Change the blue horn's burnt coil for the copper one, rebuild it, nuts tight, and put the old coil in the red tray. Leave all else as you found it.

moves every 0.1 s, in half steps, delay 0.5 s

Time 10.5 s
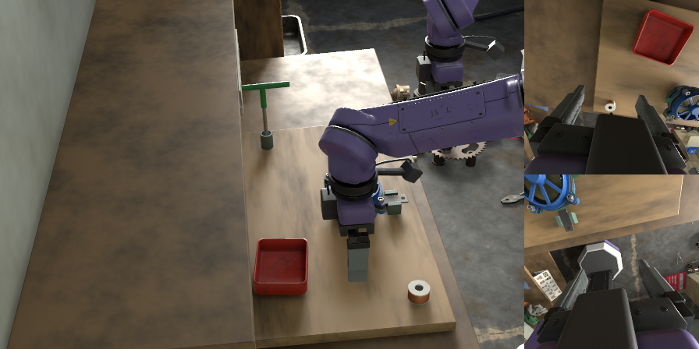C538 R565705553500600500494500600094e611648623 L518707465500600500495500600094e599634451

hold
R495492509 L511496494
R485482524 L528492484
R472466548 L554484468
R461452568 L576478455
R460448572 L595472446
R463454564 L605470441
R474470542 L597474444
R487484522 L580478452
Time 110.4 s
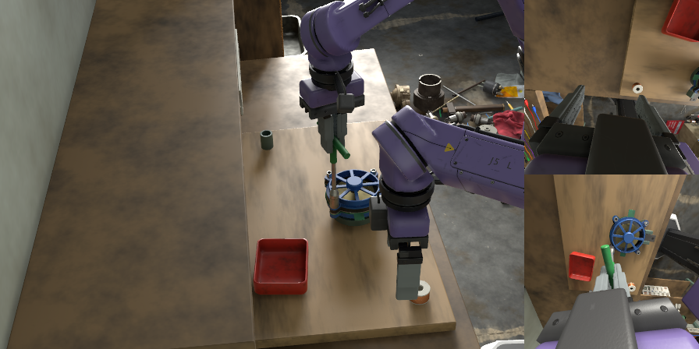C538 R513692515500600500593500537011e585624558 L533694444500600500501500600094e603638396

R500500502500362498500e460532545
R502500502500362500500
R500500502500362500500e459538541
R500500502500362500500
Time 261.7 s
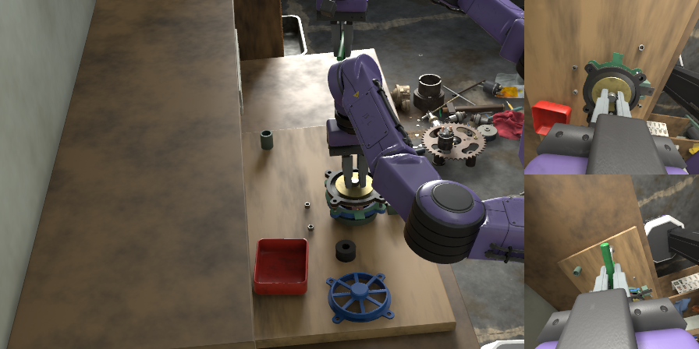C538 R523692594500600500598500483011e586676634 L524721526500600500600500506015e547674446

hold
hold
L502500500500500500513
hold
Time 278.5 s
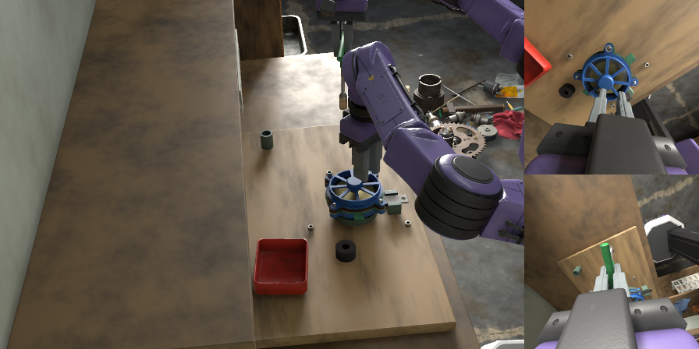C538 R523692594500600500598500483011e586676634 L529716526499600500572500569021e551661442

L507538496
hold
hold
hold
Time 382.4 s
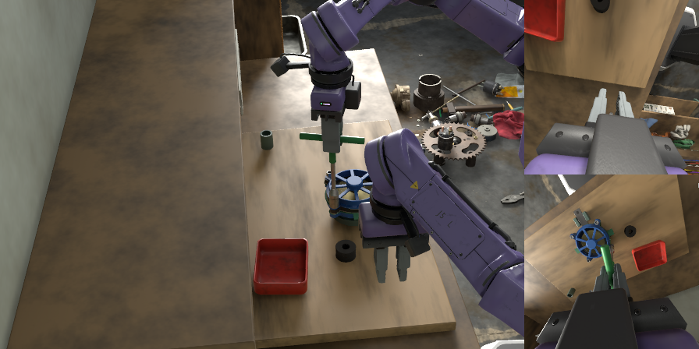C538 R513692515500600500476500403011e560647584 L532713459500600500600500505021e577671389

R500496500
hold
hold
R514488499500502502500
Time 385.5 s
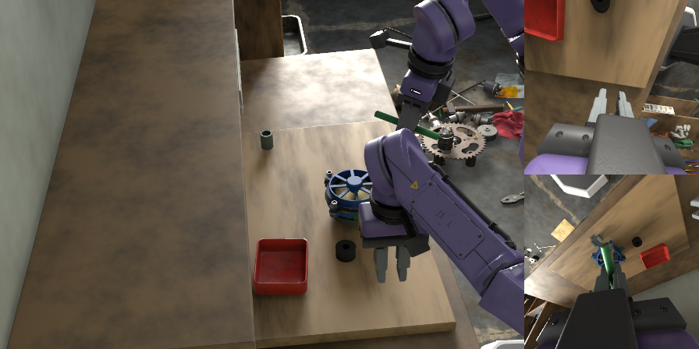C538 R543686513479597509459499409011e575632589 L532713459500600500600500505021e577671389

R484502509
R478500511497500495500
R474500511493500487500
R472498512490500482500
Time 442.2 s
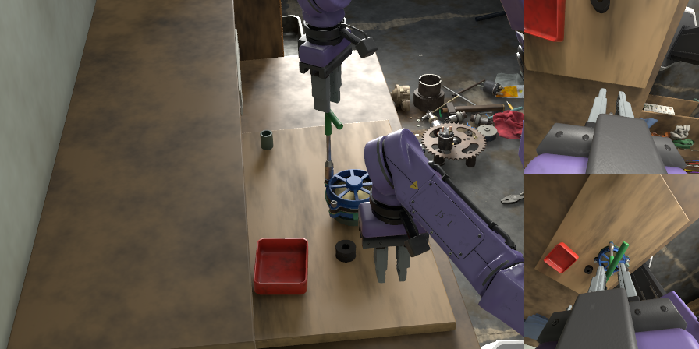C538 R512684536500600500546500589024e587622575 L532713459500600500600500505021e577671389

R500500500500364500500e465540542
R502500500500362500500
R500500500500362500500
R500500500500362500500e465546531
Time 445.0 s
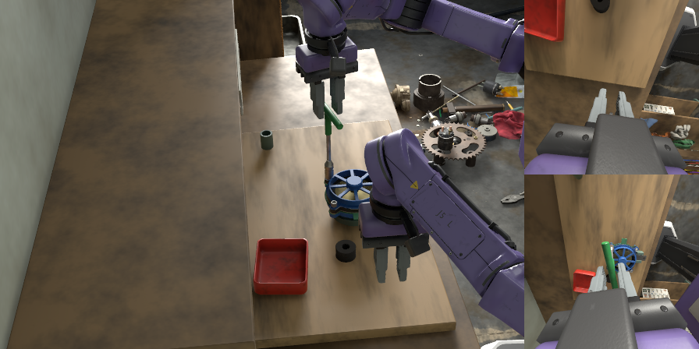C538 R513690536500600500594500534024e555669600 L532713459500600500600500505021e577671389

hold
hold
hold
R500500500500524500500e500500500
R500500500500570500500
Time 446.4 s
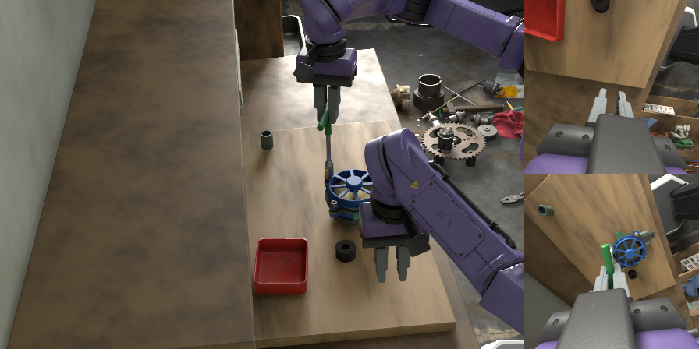C538 R513692536500600499592500461011e557665602 L532713459500600500600500505021e577671389

R500500500502638500500
R500500500502638500500
R500500500502638498500e525452483
R500500502500638500500
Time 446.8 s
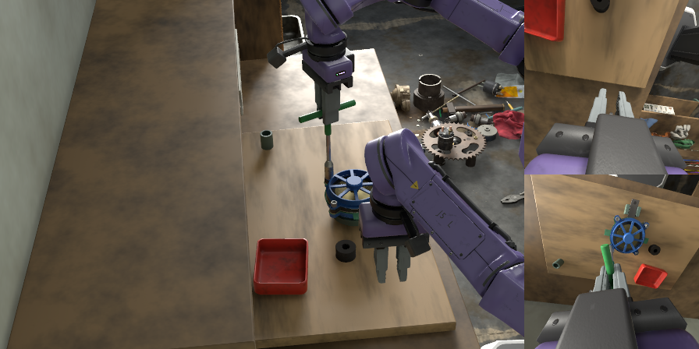C538 R512692536499600500533500406011e561657602 L532713459500600500600500505021e577671389

R500500502500638500500
R502500500500636500500e529454474
R500500500502638500500
R500500500502638498500
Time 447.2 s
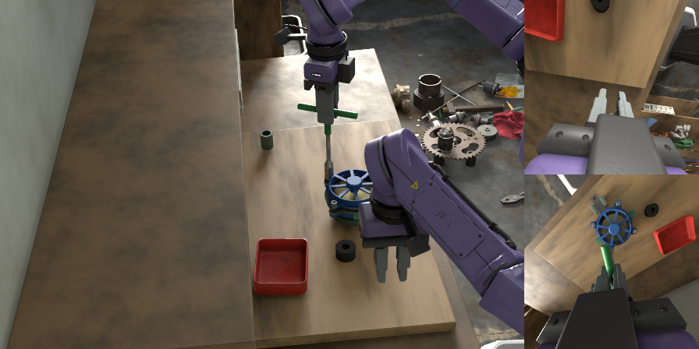C538 R512692536499600500452500413011e565648600 L532713459500600500600500505021e577671389

R500500500500638498500e529458464
R500500500500638500500
R502500500500638500500
R500500500502638500500e531464453
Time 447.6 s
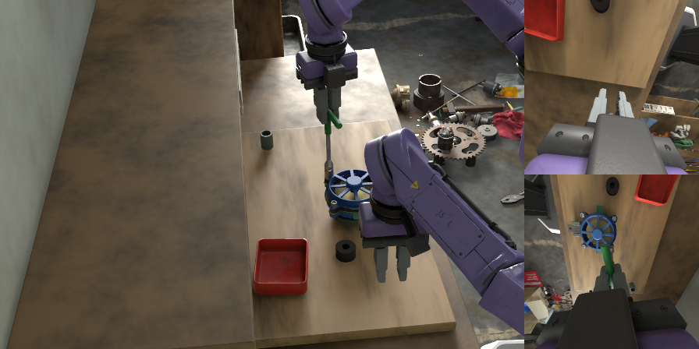C538 R512692536500600500403499477011e571640597 L532713459500600500600500505021e577671389

R500500500502636500500
R500500500502636498500
R500500500500638500500
R500500500500638500500e531474441
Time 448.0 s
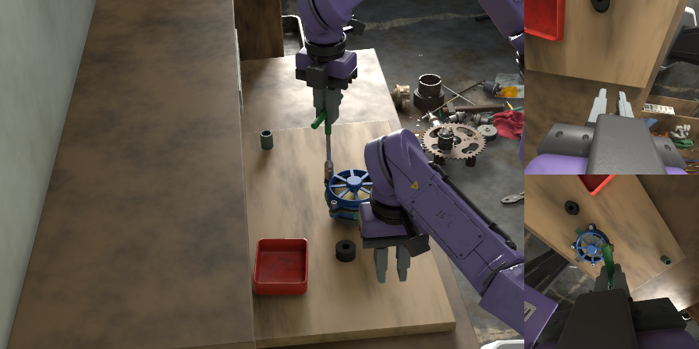C538 R512692536500600500418500557011e576632591 L532713459500600500600500505021e577671389

R502500500500638500500
R500500500500638500500
R500500500502638500500
R500500500502612500500
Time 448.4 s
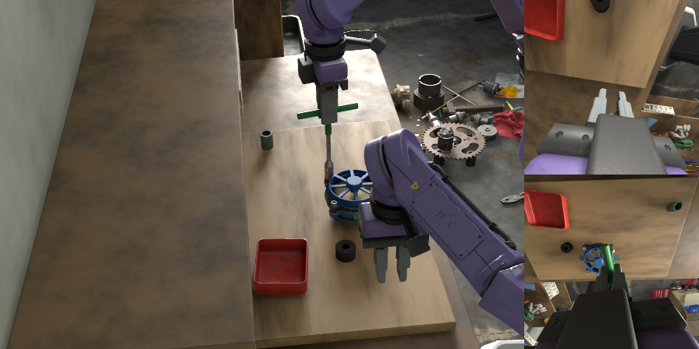C538 R512692536501600500487500599011e582626582 L532713459500600500600500505021e577671389

R500500500502568500500
hold
hold
hold
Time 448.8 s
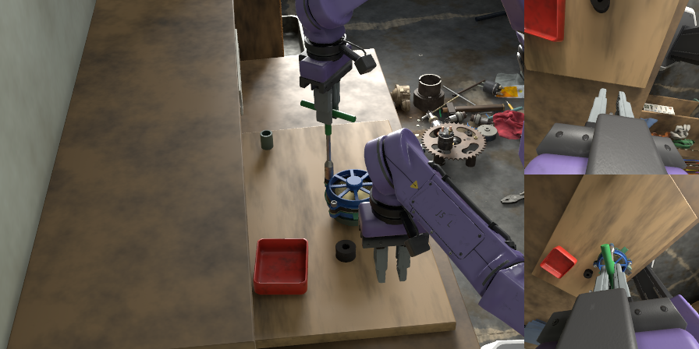C538 R512692536500600499566500576011e587621571 L532713459500600500600500505021e577671389

hold
R500500500500500500513
hold
hold
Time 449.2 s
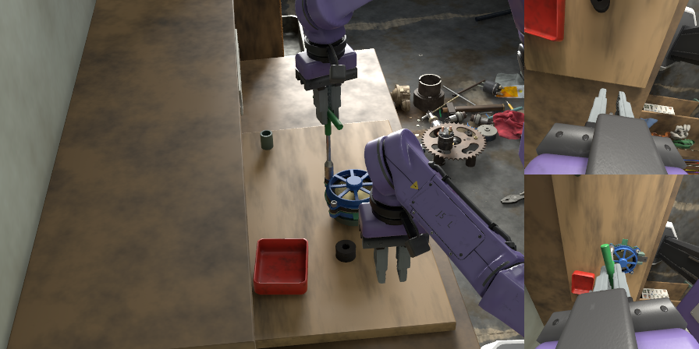C538 R512692536500600500594500534011e590621564 L532713459500600500600500505021e577671389

hold
R500486500
R500458500e506498509
R500446500500474502500e502498520
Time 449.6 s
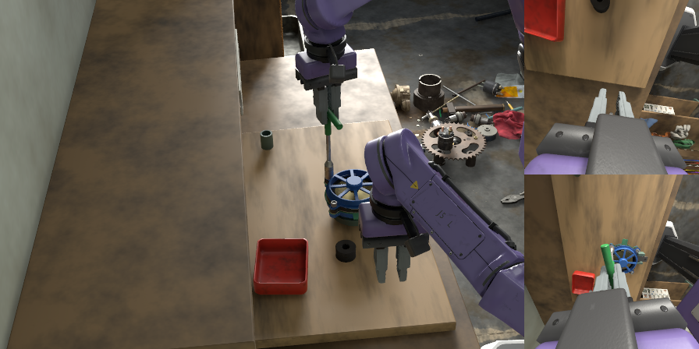C538 R512692536500600499594500534014e590621564 L532713459500600500600500505021e577671389

R502460500500430502500e491502538
R500484502500388500500
R500498502500368500500
R498500502500362500500
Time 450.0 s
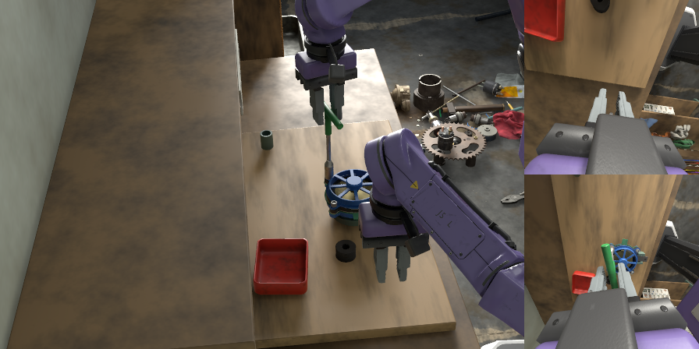C538 R512691536501600499594500534024e590621564 L532713459500600500600500505021e577671389

R500500500500362500500e469520559
R502500500500362500500
R500500500500362500500
R500500500500362500500e463532552
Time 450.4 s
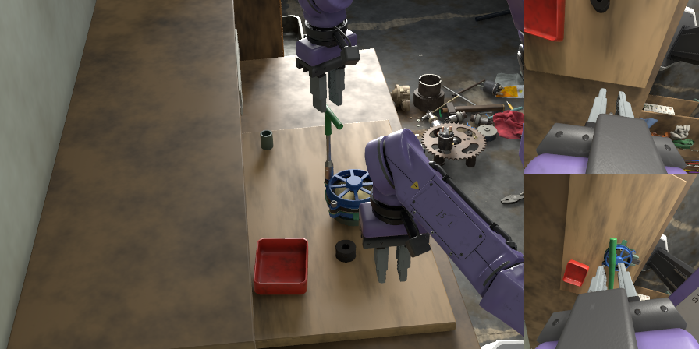C538 R513684536500600500578500563024e589621569 L532713459500600500600500505021e577671389

R500500500500362500500
R500500500500364500500
R500500500500364500500e465540542
R500500500500362500500
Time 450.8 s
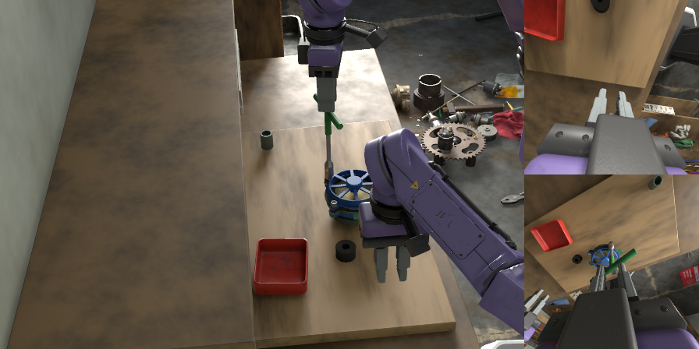C538 R513684536500600500505500600024e584624580 L532713459500600500600500505021e577671389

R500500500500362500500
R500500500500362500500e465544531
R500500500500362500500
R500502500500362500500
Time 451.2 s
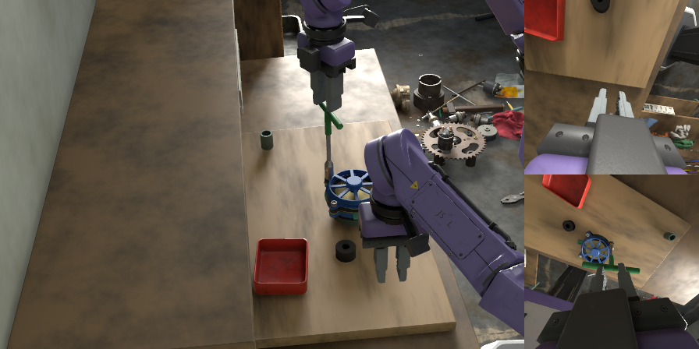C538 R512684536500600500437500578024e578630588 L532713459500600500600500505021e577671389

R500502500500362500500e469548520
R500500500500364500500
R502500500500362500500
R500500500498362500500e472548514
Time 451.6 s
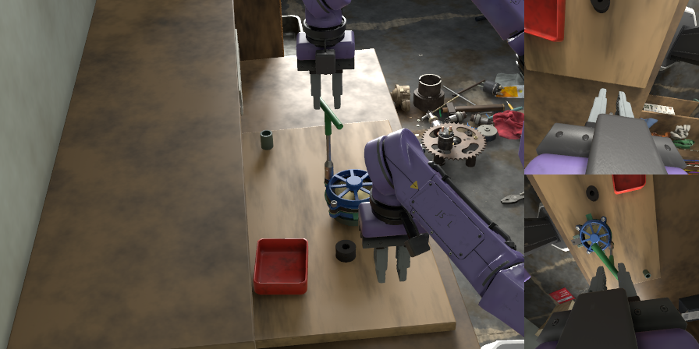C538 R512684536500600500400500506024e572637594 L532713459500600500600500505021e577671389

R502500500498362500500
R500500500500362500500e471552506
R500500500500364500500
R500502500500362500500
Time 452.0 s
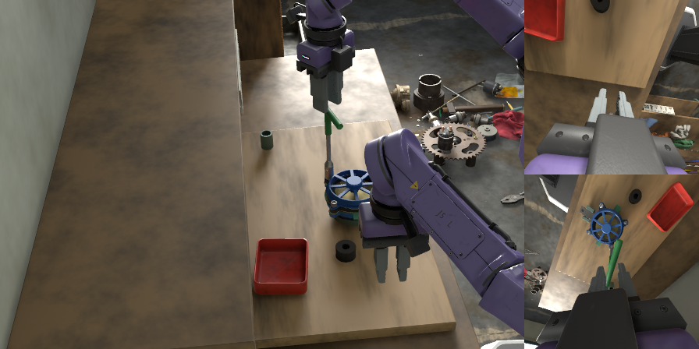C538 R512684536500600501437500422024e566645598 L532713459500600500600500505021e577671389

R500500500500362500500
R500500500500362500500e485528497
R500500500500362500500
R502500500500362500500
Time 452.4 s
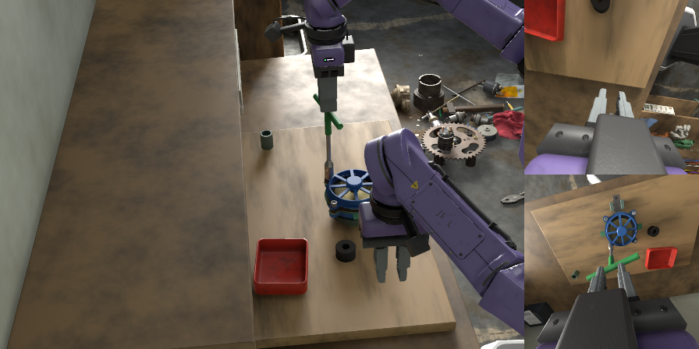C538 R513684536500600500515500401024e562653600 L532713459500600500600500505021e577671389

R502502500500362500500
R500516500500388500500
R500544500500432500500
R500554500
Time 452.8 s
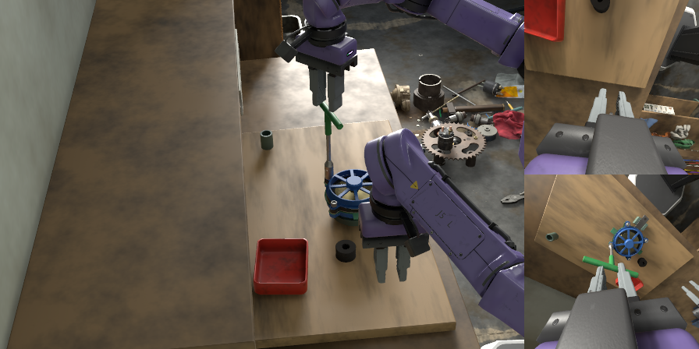C538 R512684536500600500584500445024e558661600 L532713459500600500600500505021e577671389

R500540500
hold
R502502500
hold
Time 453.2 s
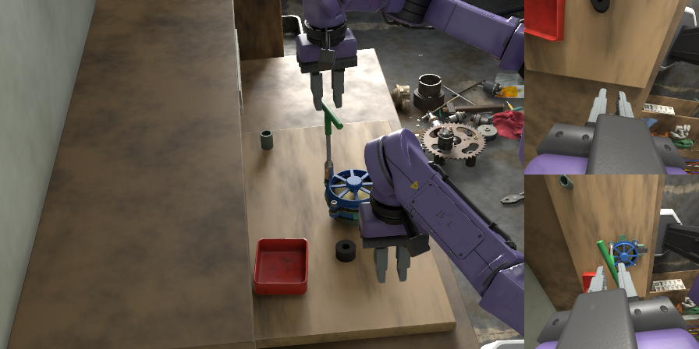C538 R512685536500600500597500523024e555667599 L532713459500600500600500505021e577671389

hold
R500500500500500500476
hold
hold
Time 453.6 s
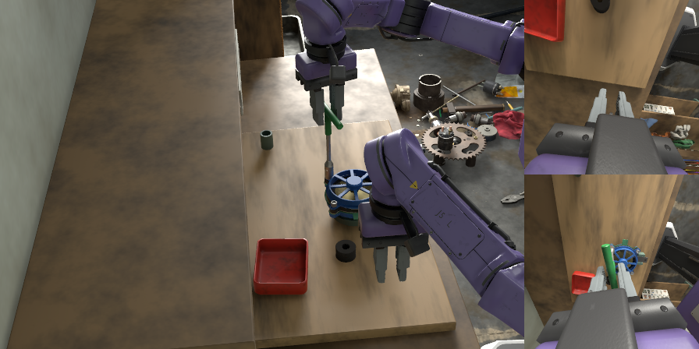C538 R512692536500600500594500534024e554673600 L532713459500600500600500505021e577671389

hold
R500500500500526500500
R500500500500570500500
R500500500500612500500
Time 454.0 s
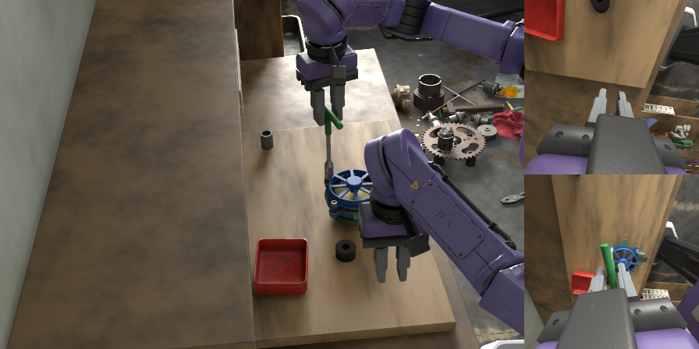C538 R512692536500600500594500534015e554673600 L532713459500600500600500505021e577671389

R500498500500632500500e518456511
R500500500500636500500
R500500500500636500500
R500498500500638500500e521450504
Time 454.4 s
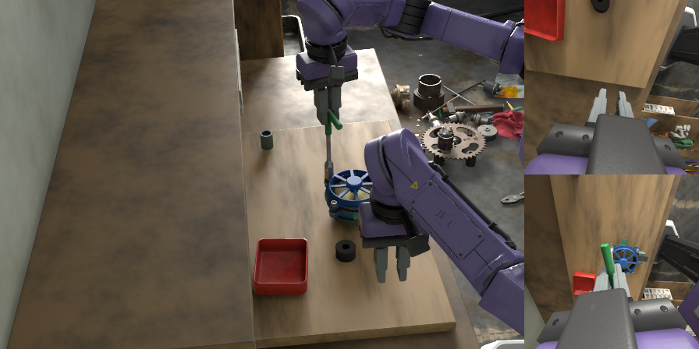C538 R512692536500600500596500527011e554673600 L532713459500600500600500505021e577671389

R500500500500638500500
R500498500500638500500
R500498500500638500500e524450495
R500500500500638500500
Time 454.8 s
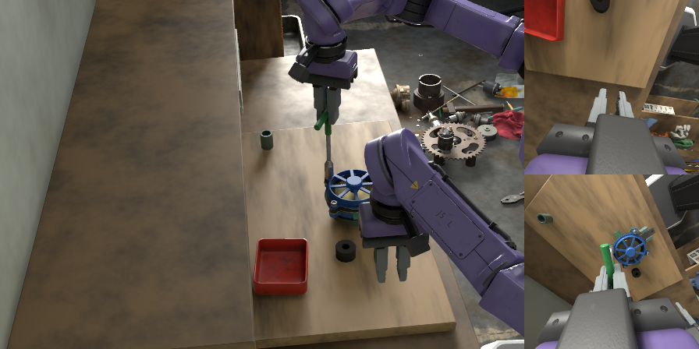C538 R512692536500600500592500461011e557666602 L532713459500600500600500505021e577672389

R500498500500638498500
R500498500500638498500e526452487
R500500500502638500500
R502500500502638500500
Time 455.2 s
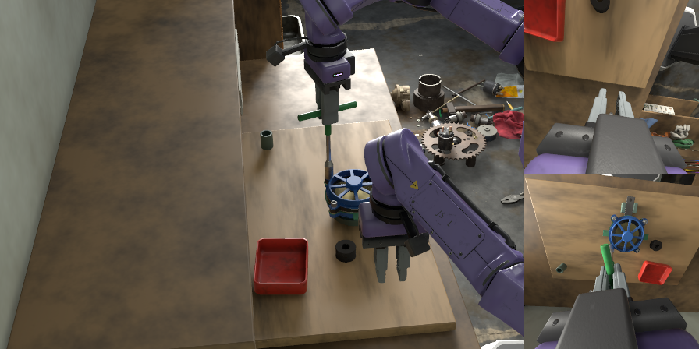C538 R512692536499600500523500403011e561657602 L532713459500600500600500505021e577671389

R502500500502638500500e528454478
R502500500500638500500
R500500500500638498500
R500498500500638498500e530456467
